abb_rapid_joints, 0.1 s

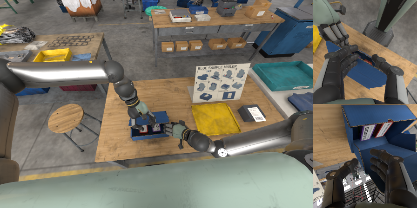R joints 50 59 -121 134 42 -45 -24, 392 -114 951, 66 39 -64, -26 92 30, 29, tips 0 -26 144, 23 21 147, 0 21 147, -23 21 146. L joints 90 29 -102 113 -64 18 110, 362 18 1040, -35 -29 -89, -44 89 -12, 31, tips 0 26 145, 23 -25 147, 0 -23 146, -23 -26 147. Torso joints 870. Base. Head -6 56. Camera 124 -8 1584, 56 -6 -83, -10 -99 0
T_ROB_R: MoveAbsJ [49.8,58.6,-121.4,133.8,41.5,-45.2,-23.7], vmax, fine, tool0;
T_ROB_R: g_MoveTo 28.5;
T_ROB_R: Set_thumb [0.0,-25.5,144.3];
T_ROB_R: Set_index [23.0,21.2,146.6];
T_ROB_R: Set_middle [0.0,20.7,146.7];
T_ROB_R: Set_ring [-23.0,21.4,146.5];
T_ROB_L: MoveAbsJ [89.7,29.4,-101.5,113.4,-64.0,17.7,110.1], vmax, fine, tool0;
T_ROB_L: g_MoveTo 31.5;
T_ROB_L: Set_thumb [0.0,26.3,144.8];
T_ROB_L: Set_index [23.0,-24.6,146.8];
T_ROB_L: Set_middle [0.0,-22.9,146.4];
T_ROB_L: Set_ring [-23.0,-26.2,147.2];
Set_torso [869.8];
Set_base [0.0,0.0,0.0];
Set_head [-6.0,55.9];

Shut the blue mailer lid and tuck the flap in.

T_ROB_R: MoveAbsJ [53.0,67.6,-123.0,135.6,33.6,-36.6,-19.9], vmax, fine, tool0;
T_ROB_R: g_MoveTo 49.6;
T_ROB_R: Set_thumb [0.0,-36.5,144.3];
T_ROB_R: Set_index [23.0,33.2,146.5];
T_ROB_R: Set_middle [0.0,32.7,146.7];
T_ROB_R: Set_ring [-23.0,33.4,146.5];
T_ROB_L: MoveAbsJ [89.7,29.2,-101.6,113.0,-64.1,17.7,110.1], vmax, fine, tool0;
T_ROB_L: g_MoveTo 39.3;
T_ROB_L: Set_thumb [0.0,25.8,144.4];
T_ROB_L: Set_index [23.0,-25.1,147.0];
T_ROB_L: Set_middle [0.0,-30.4,148.2];
T_ROB_L: Set_ring [-23.0,-25.0,147.1];
Set_head [-5.9,55.9];
